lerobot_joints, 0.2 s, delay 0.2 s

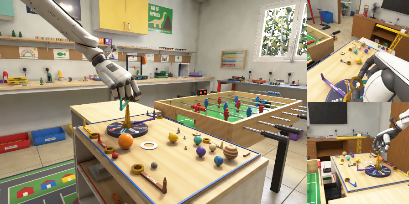R joints -15 13 113 -65 54 118, 656 36 931, 35 15 -92, 27 -96 -6, 19, tips 25 39 155, 25 94 156, 9 64 89, -15 60 80, -31 60 72. Torso joints 452. Base. Camera 292 -677 1101, 56 80 -21, 82 -57 2
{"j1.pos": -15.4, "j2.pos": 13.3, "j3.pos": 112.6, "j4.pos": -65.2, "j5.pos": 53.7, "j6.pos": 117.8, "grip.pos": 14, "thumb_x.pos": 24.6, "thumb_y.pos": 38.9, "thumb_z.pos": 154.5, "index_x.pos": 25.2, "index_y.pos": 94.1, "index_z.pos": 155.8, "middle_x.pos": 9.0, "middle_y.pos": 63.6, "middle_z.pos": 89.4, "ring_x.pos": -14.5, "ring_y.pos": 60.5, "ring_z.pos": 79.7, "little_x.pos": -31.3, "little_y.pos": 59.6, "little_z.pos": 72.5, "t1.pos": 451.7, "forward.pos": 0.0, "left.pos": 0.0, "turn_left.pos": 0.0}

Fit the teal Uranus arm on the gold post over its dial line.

{"j1.pos": -19.6, "j2.pos": 15.9, "j3.pos": 110.5, "j4.pos": -70.3, "j5.pos": 60.7, "j6.pos": 122.7, "grip.pos": 3, "thumb_x.pos": 26.2, "thumb_y.pos": 59.8, "thumb_z.pos": 145.5, "index_x.pos": 28.2, "index_y.pos": 75.1, "index_z.pos": 147.0, "middle_x.pos": 9.0, "middle_y.pos": 63.7, "middle_z.pos": 89.4, "ring_x.pos": -14.8, "ring_y.pos": 60.9, "ring_z.pos": 79.3, "little_x.pos": -30.2, "little_y.pos": 58.6, "little_z.pos": 73.1, "t1.pos": 451.8, "forward.pos": 0.1, "left.pos": -0.1, "turn_left.pos": 0.0}
